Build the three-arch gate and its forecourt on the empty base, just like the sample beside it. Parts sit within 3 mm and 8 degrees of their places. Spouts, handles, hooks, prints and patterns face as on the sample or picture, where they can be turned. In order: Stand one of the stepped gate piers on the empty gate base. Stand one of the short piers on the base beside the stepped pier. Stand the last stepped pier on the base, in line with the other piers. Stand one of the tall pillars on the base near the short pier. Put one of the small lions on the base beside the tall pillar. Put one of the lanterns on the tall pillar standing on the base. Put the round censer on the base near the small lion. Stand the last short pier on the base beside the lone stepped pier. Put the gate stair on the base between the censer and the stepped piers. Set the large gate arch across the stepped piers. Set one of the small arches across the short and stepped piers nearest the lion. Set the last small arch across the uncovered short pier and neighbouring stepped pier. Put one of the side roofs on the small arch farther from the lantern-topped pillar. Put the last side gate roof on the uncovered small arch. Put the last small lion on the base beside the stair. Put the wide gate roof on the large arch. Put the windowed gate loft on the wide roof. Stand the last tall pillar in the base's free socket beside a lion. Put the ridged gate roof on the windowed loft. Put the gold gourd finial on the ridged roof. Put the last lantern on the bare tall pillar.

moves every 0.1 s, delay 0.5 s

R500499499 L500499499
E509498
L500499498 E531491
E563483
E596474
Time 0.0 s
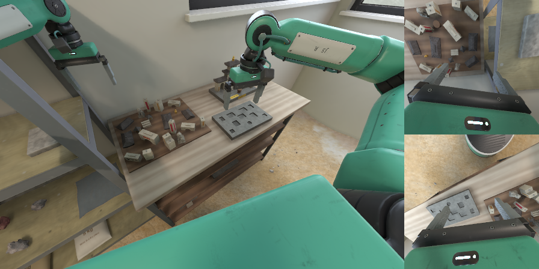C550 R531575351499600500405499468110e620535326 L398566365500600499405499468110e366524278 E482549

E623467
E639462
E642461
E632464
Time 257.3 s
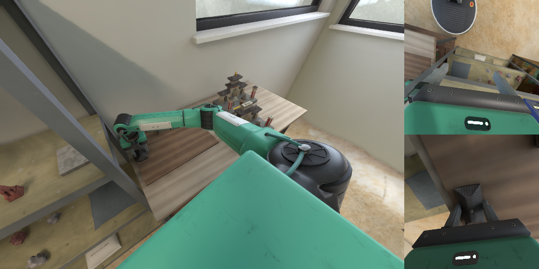C548 R413654352500600499587501550051e507595360 L401566232500600499425500433110e358532153 E459548

R545473516500512500500
R546475517500514499500
R546476517500515499500
R547478517500515500500
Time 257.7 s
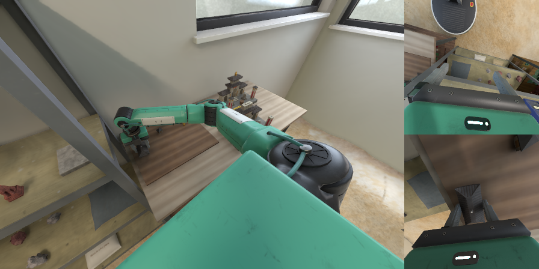C548 R421643355499600500589501545051e515590364 L401566232500600499425500433110e358532153 E459548

R548480517499515500500
R548480518499515500500
R548481517500515500500
R549482517500516499500
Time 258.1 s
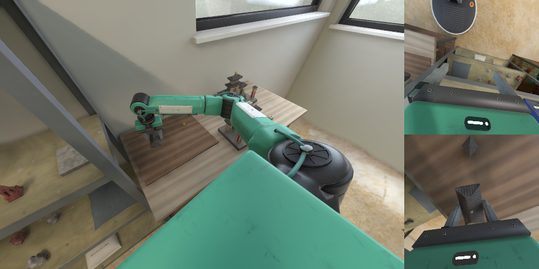C549 R440631362499600500596501526051e533586369 L401566232500600499425500433110e358532153 E459548

R548482517500516499500
R548482517500516500500
R548483517500516500500
R548483518500515500500
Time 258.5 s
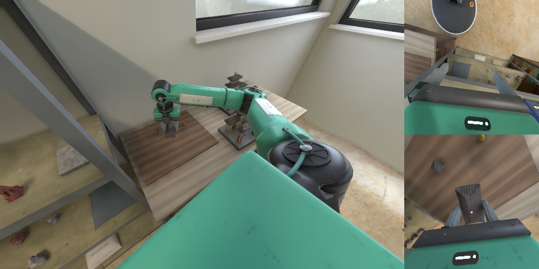C549 R461623370498600500600502503051e554581370 L401566232500600499425500433110e358532153 E459548

R548484517500515500500
R548484517500516500500
R549485517500516499500
R549485517500516499500
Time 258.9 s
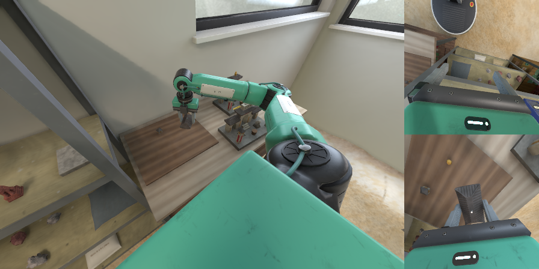C549 R482615378499600500598501478051e574575366 L400566232500600499425500433110e358532153 E459548

R549486518500515500500
R548487518500515500500
R548488517500515500500
R549488517500515500500
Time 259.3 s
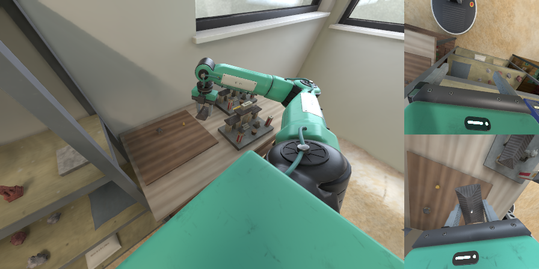C549 R503609387499600500590501455051e592568359 L400566232500600499425499433110e357532153 E459548

R549489517500514500500
R549491517500514500500
R548494517500513499500
R544498516500510499500
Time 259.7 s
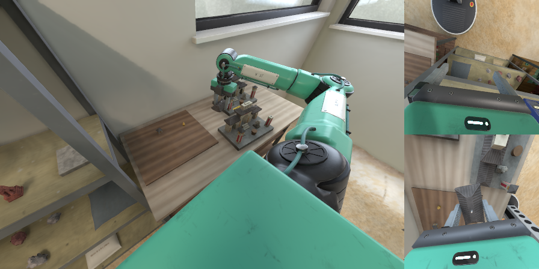C549 R525604395499600500577501436051e606560349 L400566233500600499425499433110e357532153 E459548

R537502513500507500500
R525509508501504500500
R514515504
R506514501
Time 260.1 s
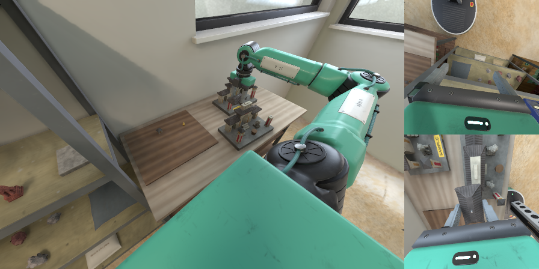C548 R546600404499600500561501421051e615553340 L400566233500600499425499433110e357532153 E459548

R501509499
R499504498
hold
hold
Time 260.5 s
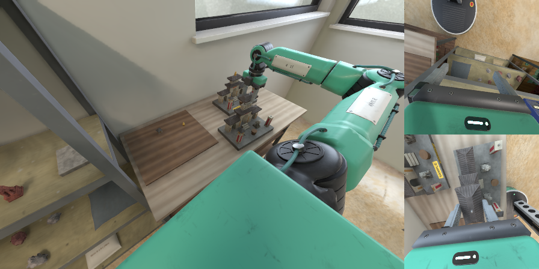C549 R558605409499600500555501417051e619549336 L400566233500600499425499433110e357532153 E459548

hold
R500498499
hold
R499498498
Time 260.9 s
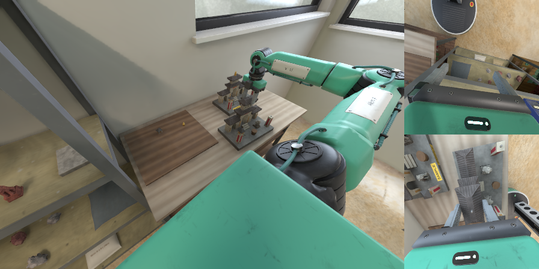C549 R559608409499600501555501417051e619549336 L400566233500600499425499433110e357532153 E459548

R498497498
hold
hold
hold
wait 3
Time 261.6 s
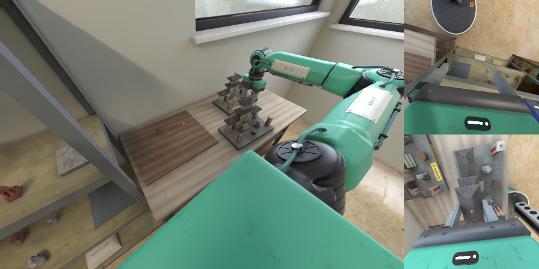C549 R558607409499600501556501417051e619550336 L400566233500600499425499433110e357532153 E459548

R501500498
R501502498
R500504499
R500503499
R500503499
R500503498
R500503498
R500503498
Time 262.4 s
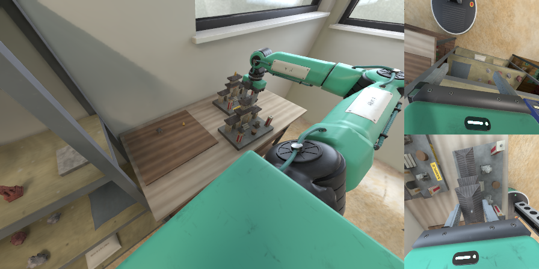C549 R558608409499600501556501417051e619549336 L400566233500600499425499433110e357532153 E459548

hold
R500500499
hold
hold
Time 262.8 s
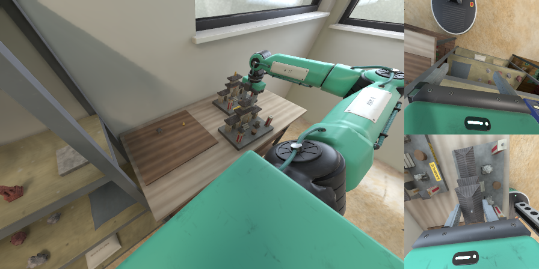C549 R558610409499600501556501417051e619549336 L400566233500600499425499433110e357532153 E459548

R500501499500501500510
hold
R500500499500500500500
hold
hold
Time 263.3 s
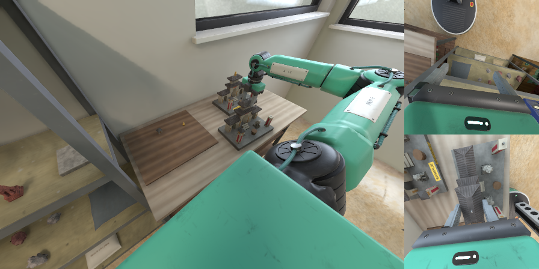C548 R558611409499600500556501417051e619550336 L400566233500600499425499433110e357532154 E459548

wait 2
R500487499e500504501
R497476498
R485473498
R472476498500500500465
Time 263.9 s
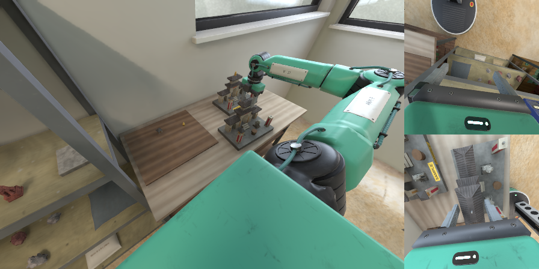C548 R558612409499600500555501417061e618550336 L400566233500600499425499433110e357532153 E459548

R459486499500499500500
R450497499
R447505499
R448510498500499500500
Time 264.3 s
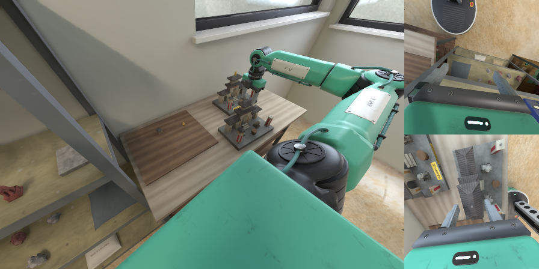C548 R555604408499600500555501417061e617551338 L400566233500600499425499433110e357532154 E459548

R449513498e465517527
R450515498
R450517498501499500500
R451520498
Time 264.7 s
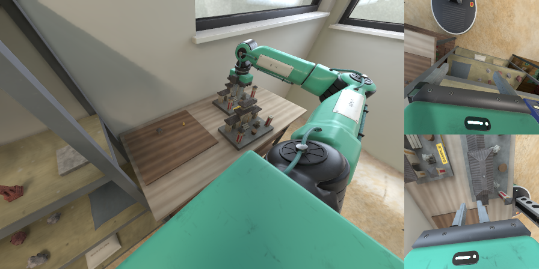C549 R535602408499600500556500417026e607559349 L400566233500600499425499433110e357532153 E459548

R452521499
R452522499500499500500
R453524499
R454525498
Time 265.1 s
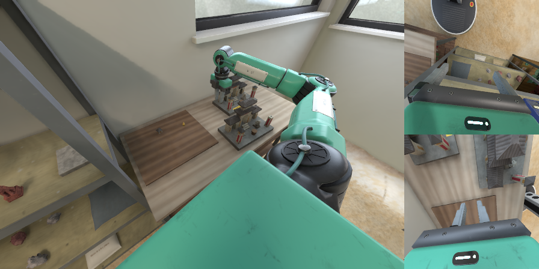C549 R512609408499600500557500418026e592567359 L400566233500600499425499433110e357532153 E459548

R455527498501499501500
R457529499
R463530499500499500500
R470530499
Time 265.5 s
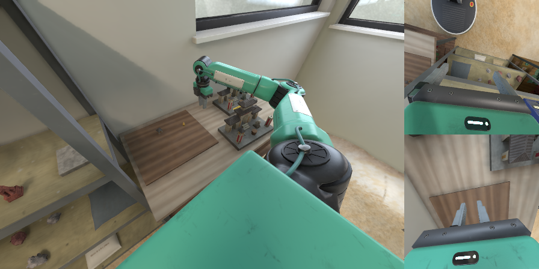C549 R491619407500600500558500419026e574575366 L400566232500600499425499433110e357532153 E459548

R480527499
R489524499
R496517499
R500510499
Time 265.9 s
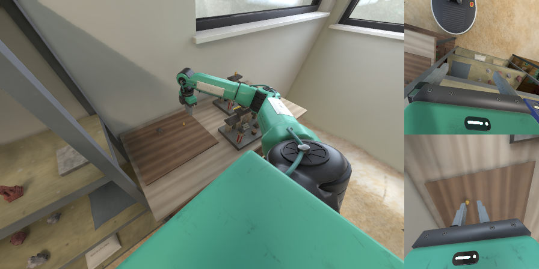C549 R472633407500600499559500419026e558582369 L400566232500600499425499433110e358532153 E459548

R501504499
hold
hold
hold
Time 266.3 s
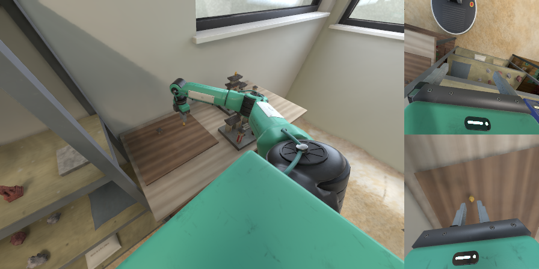C549 R466644407500600499559500419026e551587368 L401566232500600499425499433110e358532153 E459548

hold
hold
R502499500
hold
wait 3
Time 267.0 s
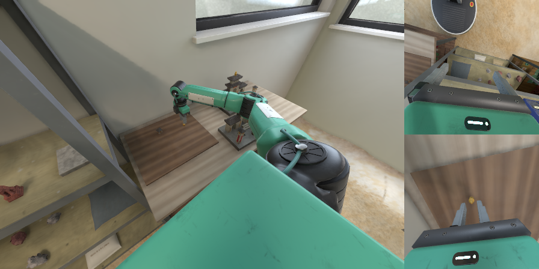C549 R466645407500600500559500419026e552588368 L401566232500600499425499433110e358532153 E459548

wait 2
R500505499
R500510499
R500509499
R500506499
R500507499
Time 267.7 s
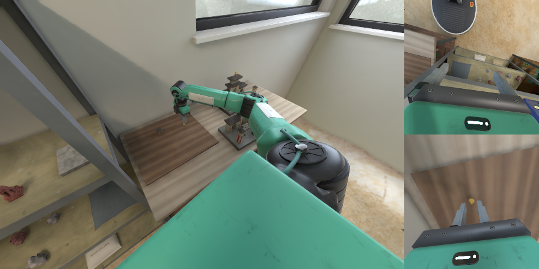C549 R466645407500600500559500419026e552588368 L401566232500600499425499433110e358532153 E459548

R501508499
R501506499
R500503499
R500501499
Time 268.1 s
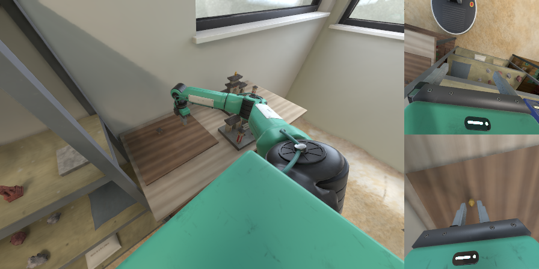C549 R466649407500600500559500419026e551589368 L401566232500600499425499433110e358532153 E459548

R501500499
R501499499501500500473
hold
hold
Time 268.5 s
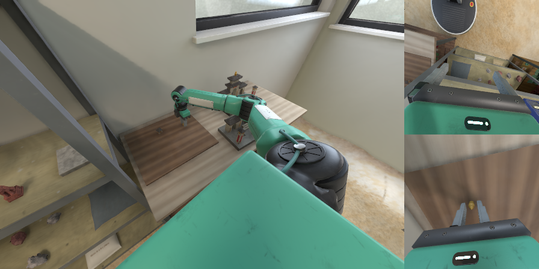C549 R466652407500600500559500419026e551590367 L401566232500600499425499433110e358532153 E459548

hold
hold
hold
R502489500
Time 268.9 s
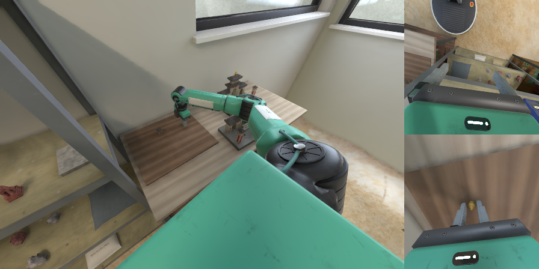C549 R466652407500600501559501419015e551590367 L401566232500600499425499433110e358532153 E459548

R505478500
R514468499
R524463499e522480503
R533462499499501500500e528480501
R537464499
R539467499
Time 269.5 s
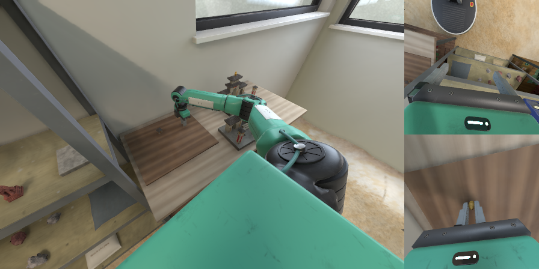C549 R466649407500600501559501419014e552589368 L401566232500600499425499433110e358532153 E459548

R541468500
R542469500500501500500
R542470499
R542471499
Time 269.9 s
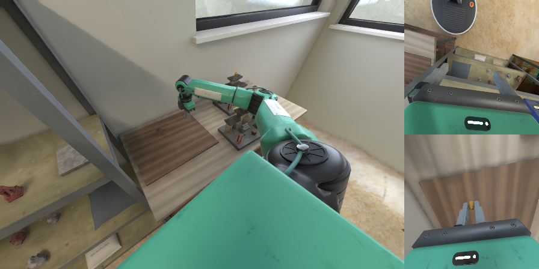C549 R477633407499600500559501419014e565580368 L401566232500600499425499433110e358532153 E459548

R543472499
R544474499500501500500
R545475499
R545475499499501500500
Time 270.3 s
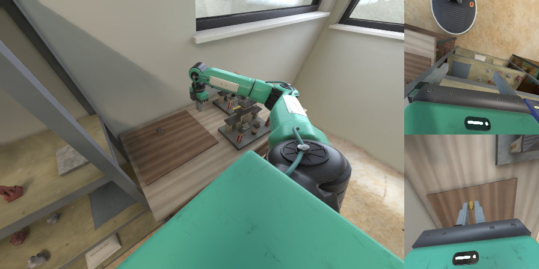C549 R495620407499600500558501418014e581573364 L400566232500600499425499433110e358532153 E459548

R545475499
R546477499500501499500
R547479499
R547482499500501500500
